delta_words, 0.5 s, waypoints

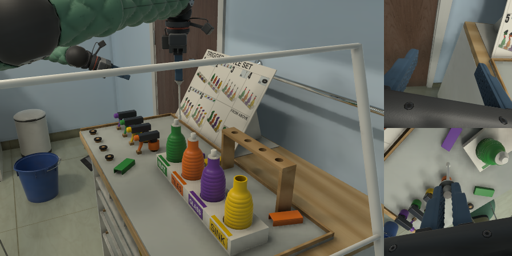R -38 238 985, 0 100 0, 1 0 -100, 11. L -280 347 1449, 89 41 22, 24 0 -97, 78. Base. Camera 498, 0 38 93, 100 0 0

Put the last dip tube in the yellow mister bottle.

R right 60 up 51 near 183 tipaway 0 close 11 L right 0 tipaway 0 B500500500
